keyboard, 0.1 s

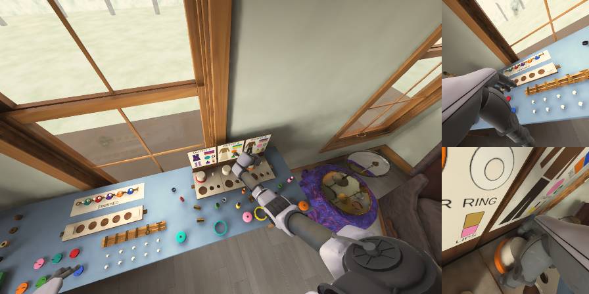R 201 875 494, 0 100 0, 75 0 66, 69, tips 15 4 124, 24 87 125, 5 88 126, -12 43 56, -28 40 51. L -482 669 -92, 0 100 0, 59 0 -81, 96, tips 15 12 123, 26 -105 124, 5 -106 125, -16 -106 122, -40 -102 103. Base. Camera 908, 0 81 59, 100 0 0

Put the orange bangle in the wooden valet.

R> r6 s1 z2 thumb 0 -2 0 index 0 2 0 middle 0 2 0
